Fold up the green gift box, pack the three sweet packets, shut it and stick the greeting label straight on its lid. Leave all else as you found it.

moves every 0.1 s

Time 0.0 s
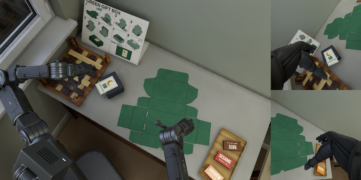C568 R551754308500600500577500564081t513490603i518589604m503590605r489590602l476588586e537709216 L442759372500600500423500436080t513510603i518411604m503410605r489410602l476412586e352740357

R500499499 L500499499
B501497503
B502489511
R500500498 L500499498 B505478521
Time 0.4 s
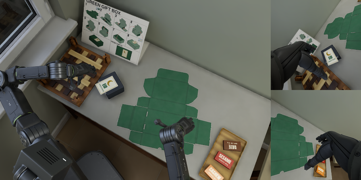C568 R551754309500600499575500566081t513490603i518589604m503590605r489590602l476588586e538709217 L441760371500600499425500434080t513510603i518411604m503410605r489410602l476412586e352739355

B507467532
B510458542
B512450550
B514443556
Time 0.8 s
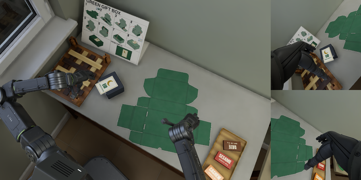C568 R557754313500600500568500574081t513490603i518589604m503590605r489590602l476588586e555709220 L440759362500600500432500426080t513510603i518411604m503410605r489410602l476412586e354739337

B516438561
B517436564
B517435565
B517435564
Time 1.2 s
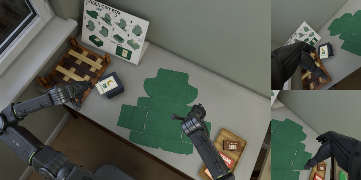C568 R566754324500600500551500586081t513490603i518589604m503590605r489590602l476588586e580709231 L442759348500600500449500414080t513510603i518411604m503410605r489410602l476412586e361739307

B516438562
B515443557
B513449551
B510457543
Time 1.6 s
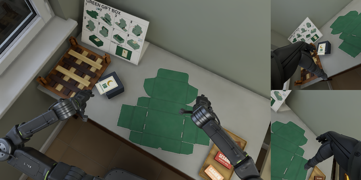C568 R572754334500600500536500593081t513490603i518589604m503590605r489590602l476588586e601709245 L445759336500600500464500407080t513510603i518411604m503410605r489410602l476412586e372739282

B507466534
B505476523
B503487513
hold
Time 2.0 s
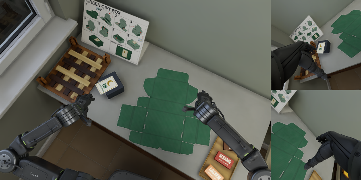C568 R574754337500600500530500595081t513490603i518589604m503590605r489590602l476588586e610709252 L447759332500600500470500405080t513510603i518411604m503410605r489410602l476412586e378740272

hold
hold
hold
hold
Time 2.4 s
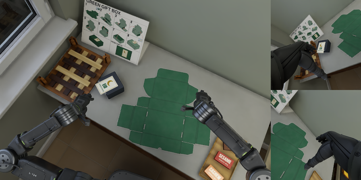C568 R573754337500600500530500595081t513490603i518589604m503590605r489590602l476588586e610709252 L446759332500600500470500405080t513510603i518411604m503410605r489410602l476412586e378740272

hold
hold
hold
R500500499 L500500499
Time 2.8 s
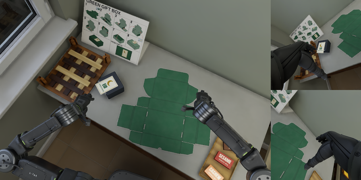C568 R573754337500600500530500595081t513490603i518589604m503590605r489590602l476588586e610709252 L446759332500600500470500405080t513510603i518411604m503410605r489410602l476412586e378739272

R500505499e500506501 L500504499e500504501
R501513499e500514501 L501513499e500513501
R501522499e500522501 L500522499e500521500
R501529499e500527501 L500529499e500526499
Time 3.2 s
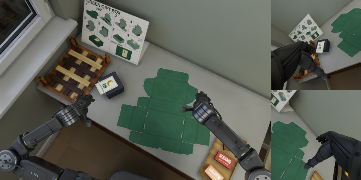C568 R573759337500600500530500595081t513490603i518589604m503590605r489590602l476588586e610712252 L446764333500600500470500405080t513510603i518411604m503410605r489410602l476412586e378743272

R500531498e500529501 L500531498e500528499
R500528498e500528501 L501527498e500527500
R500520498e499524500 L501519498e501522502
hold
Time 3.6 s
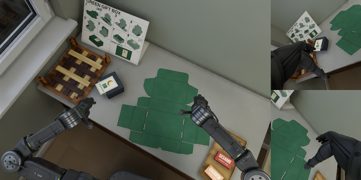C568 R573768337500600500530500595081t513490603i518589604m503590605r489590602l476588586e610721252 L446773332500600500470500405080t513510603i518411604m503410605r489410602l476412586e378752272

hold
L500500499
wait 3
Li499500500m500510501r500506501l500501500
Li497500500m500537490r500528499l501515506
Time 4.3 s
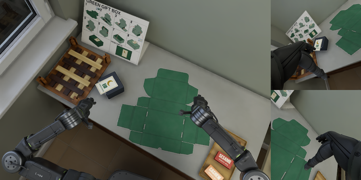C568 R573768337500600500530500595081t513490603i518589604m503590605r489590602l476588586e610723252 L446773332500600500470500405080t513510603i518411604m503413606r489411602l476413586e378753272

Li496500500m501549469r501552479l504541500
Li496500500m502536462r502547457l506552478
Lm501516472r500525460l504536462
Lm501504488r501505475
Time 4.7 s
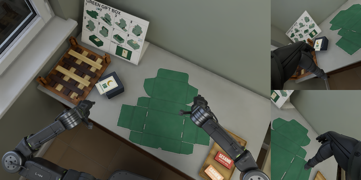C568 R573768337500600500530500595081t513490603i518589604m503590605r489590602l476588586e610723252 L446773332500600500470500405061t513510603i513412604m505462569r491467565l482467568e378753272

Lm500502494l500500485
Lm500500496r500499497l501500496
Lr500500499
Ri499500500m500490501r500495501l500499500 Lr500500499l501500498
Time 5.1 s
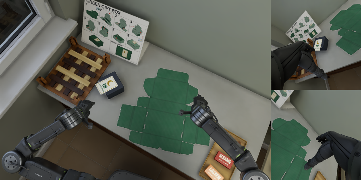C568 R573768337500600500530500595081t513490603i518589604m503590605r489590602l476588586e610723252 L446773332500600500470500405060t513511603i513412604m505463563r491466556l482467553e378753272

Ri497500500m500463490r500472498l501485506 Lr500500499
Ri496500500m501451469r501448478l504459500
Ri496500500m502464462r502454460l506448478 Ll500500499
Rm501484472r501476459l504464462 Ll500500499
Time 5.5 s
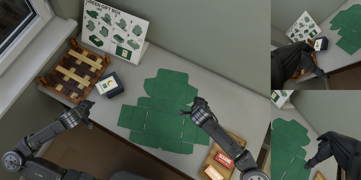C568 R573768337500600500530500595062t513490603i514589604m504541578r491539581l481545585e610723252 L446773332500600500470500405060t513511603i513412604m505463563r491466555l482467551e378753272

Rm501496488r501495475
Rm500498494l500500485
Rm500500496r500500497l501500496
Rm500500497
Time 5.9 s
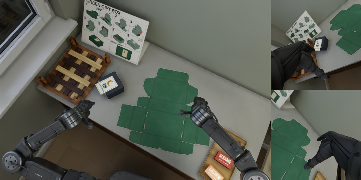C568 R573768337500600500530500595061t513489603i513589604m505536564r492534557l482533553e610723252 L446773332500600500470500405060t513511603i513412604m505463563r491466555l482467551e378753272

Rr500500499l500500498 L499501500
Rl500500498 L497503501498501499500
L494506503496502498500
Rl500500499 L491509505495503496500e500512497
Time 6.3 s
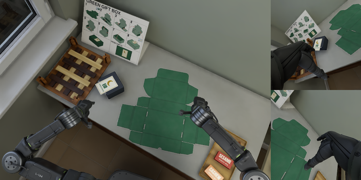C568 R573768337500600500530500595061t513489603i513589604m505537562r492534555l482533551e610723252 L445774333501600498469498405060t513511603i513412604m505463563r491466555l482467551e378754271

L490513506493505495500e500518497
L490518508492507493500e501525498
L494522509491510491500e504527502
L499527511491513488500e507532505
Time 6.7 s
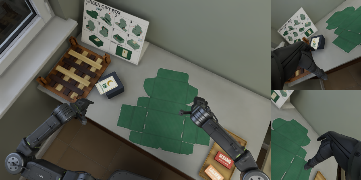C568 R573768337500600500530500595061t513489603i513589604m505537562r492534555l482533551e610723252 L442780335508599489462493408060t513511603i513412604m505463563r491466555l482467551e378761271

L506529513492516486500e511535510
L515531515493519484500e515537515
L526533516495523483500e521537522
L539532517497526483500e526535529
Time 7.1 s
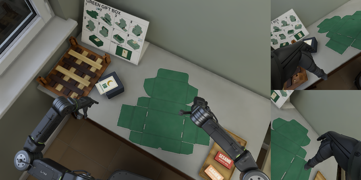C568 R573768337500600500530500595061t513489603i513589604m505537562r492534555l482533551e610723252 L446790340521595477443493418060t513511603i513412604m505463563r491466555l482467551e382773275

L551530517499529483500e532531536
L562526516502532483500e538525542
R501499499 L570520516505533484500e543517547
L575515515508534487500e546506550
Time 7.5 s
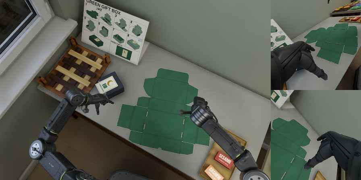C568 R573768337500600500530500595061t513489603i513589604m505537562r492534555l482533551e610723252 L464799346529590468418506443060t513511603i513412604m505463563r491466555l482467551e393782287

L576509513510533490500e548496551
L574505512513532492500e549486550
L568501511515530495500e548478546
L560497511517527498500e546472541
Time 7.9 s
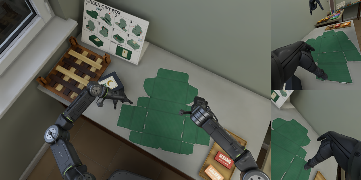C568 R573768337500600500530500595061t513489603i513589604m505537562r492534555l482533551e610723252 L485801350527591468405519473060t513511603i513412604m505463563r491466555l482467551e409779304

L552494513518524501500e543464536
L542492514518521503500e539461530
L533491515518518504500e535462524
L524490516517515504500e530465518
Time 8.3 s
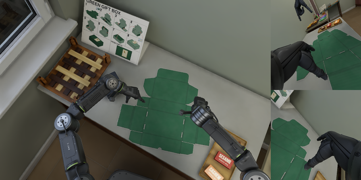C568 R573768337500600500530500595061t513489603i513589604m505537562r492534555l482533551e610723252 L502800355519596479402520504060t513511603i513412604m505463563r491466555l482467551e422768315

L517489515515512504500e526468514
L511490514513509504500e520471510
L507491511511506504500e515477507
L504493507507504503500e511486504
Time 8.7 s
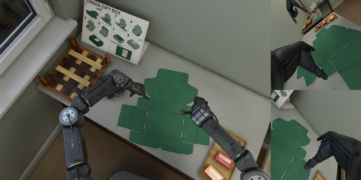C568 R573768337500600500530500595061t513489603i513589604m505537562r492534555l482533551e610723252 L507797361512599494403512521060t513511603i513412604m505463563r491466555l482467551e429758318

Le508493503
hold
hold
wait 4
L499499498
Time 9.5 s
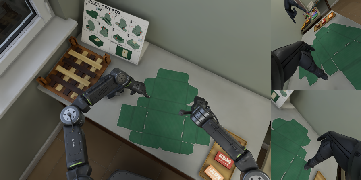C568 R573768337500600500530500595061t513489603i513589604m505537562r492534555l482533551e610723252 L508796362510599497403510523060t513511603i513412604m505463563r491466555l482467551e430756319

hold
hold
hold
R501503500500496500500t500502501i500494502 L502509498501500500500t500498501i500502501
R503507502501491500500t500507501i500488496 L505521498t500493501i500507499
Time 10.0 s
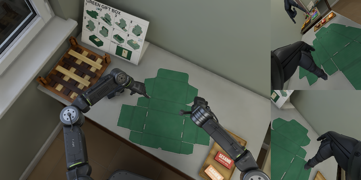C568 R573768337500600500529500596060t513490603i513588604m505537562r492534555l482533551e610723252 L508796362510599497403510523060t513510603i513413604m505463563r491466555l482467551e430756319

R505512505501485501500t500510498i500485491 L505537498t500490499i500512494
R507516506502480501500t500512494i500489487 L503549498t500488494i500513488
R508518507502477501500i500493490 L499556499i500511488e506525498
R507519507502476501500i500497495 L496557499i500503494e506526497
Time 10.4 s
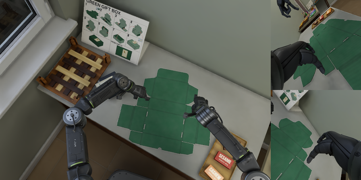C568 R575773339499600501510499599033t517508603i513570593m505537562r492534555l482533551e613728251 L509811362510599497403510523033t516492603i513430594m505463563r491466555l482467551e431763318

R507519506502476501500i500498498 L496549499i500502497e506522497
R507519506502476501500t499496490 L496538499t499504489i500501499
R508520506502475501500t499500488 L498522499t499500488
R509519506502475501500
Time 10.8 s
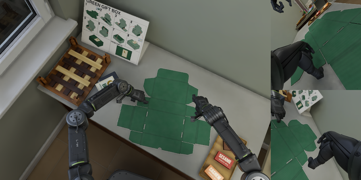C568 R577779342498600502486498599034t513506598i513568591m505537562r492534555l482533551e615735250 L508824362510599497403510523034t513494597i513432592m505463563r491466555l482467551e432769318

R508519505502475501500t500503495 L499503499t500496495
R508519504503476501500t500503498i500499500 Lt500497499i500502500
R508519504503476501500t500503501i501496500m500500499r500500499l501500499e500522507 Lt500495501i501506499m500500498r500500499l500500498
R508519504503476501500t500499500i500500501m501500500r500499500e498521509 Lt499500500i500501500m500500499r500499500l500500499
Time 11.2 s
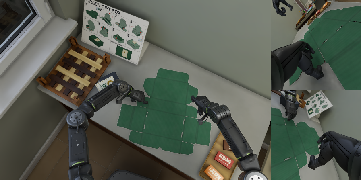C568 R580786344496600503456495590029t513510592i513567591m505537562r492534555l482533550e616742251 L508826362510599498403510523028t513490592i513434591m505463562r491466555l482467550e432770318

R508520504502475501500t500502499i500498500m501500500r500499500e496522510 L500499499t500499498i500498500r500500501
R508521503502475500500t500501498i499502500m500500501r500500501e494521512 Lt500500498m500500501r500500501l500500501
R509521503502475500500i500501500
R509522503503475501500
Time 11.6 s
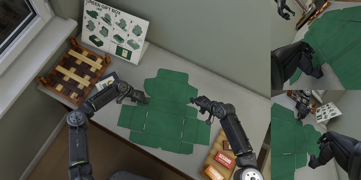C568 R582792345494600504436493577028t513511591i513567591m506537563r492533556l482533550e615748255 L508825362510599498403510523028t513489591i513433591m505463562r492466556l482467550e433769318

R510524502502475501500
R510527501502476501500
R511532501502476501500
R511539501502476501500
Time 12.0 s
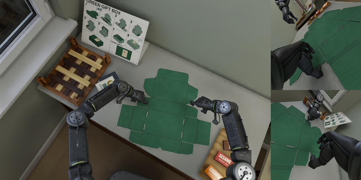C568 R586800346492600504418491556028t513511590i513567592m505537563r492534556l482533550e611756260 L508825362510599498403510523028t513489591i513433591m505463562r492466556l482467550e433770318

R510550500502481500500
R508558499502487500500
R506554498501493500500
R504544497 L500500499
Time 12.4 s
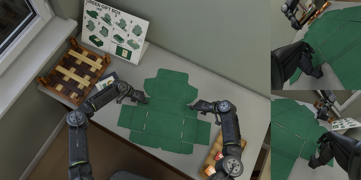C568 R589816347490599504408489538028t513511590i513567592m505537563r492534556l482533550e603766267 L508826362510599498403510523028t513489591i513433591m505463562r492466556l482467550e433769318

R502531498 L499504499
R501523498 L499509499
R500517498 L499512499
R499512498 L500512499
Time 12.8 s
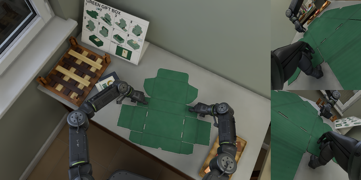C568 R590828346489599504408489536028t513511590i513567592m505537563r492534556l482533550e599771269 L508828362510599498403510523028t513489591i513433591m505463562r492466556l482467550e433771317

R499507498
hold
R499502499
hold
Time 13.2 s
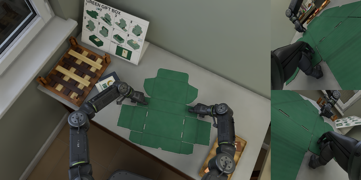C568 R590829346490599504408489537028t513511590i513567592m505537563r492534556l482533550e599771270 L508829362510599498403510523028t512489590i513433591m505463562r492466556l482467550e434772317

hold
Lt501501500
R497501499 L502501499500500499500
R494500500 L505500498
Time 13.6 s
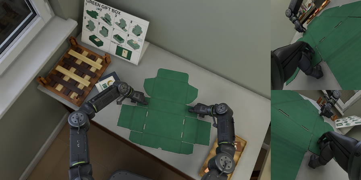C568 R590829346490599504408490537028t513511590i513567592m505537563r492534556l482533550e598771270 L508829362510599498403510523029t513489590i513433591m505463562r492466556l482467550e434772317

R492500500e500497501 L507499497
R491499501 L508499497
R492500499
R493500496t501499501
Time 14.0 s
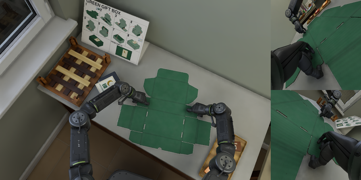C568 R588829347490599504407490537028t512511590i513567592m505537563r492534556l482533550e599770270 L510829362510599498403511523029t513489591i513433591m505463562r492466556l482467550e435772317

R492500491 L498500499
R489500486 L495500499
R486500482 L492500499t500499500
R485500480t501500500 L492500499
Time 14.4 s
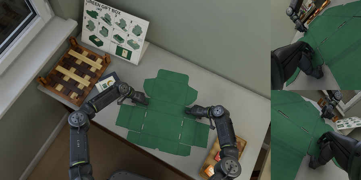C568 R585829344490599504407490537029t512510591i513567592m505537563r492534556l482533550e604770265 L509829362511599498403511523029t513490591i513433591m505463562r492466556l482467550e434772317

R485500481 L492500499
R488500484 L494500499
R491500489 L496500499
Rt501501500 L498500499
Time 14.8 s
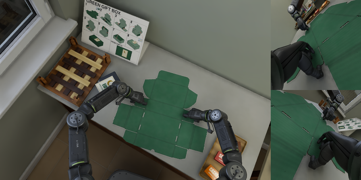C568 R582829339490599504408490537029t512510591i513567592m505537563r492534556l482533550e609770260 L507829362511599498403511523029t513489591i513433591m505463562r492466556l482467550e432772317

hold
hold
R498500498500500500500t501502499
hold
Rt501502499
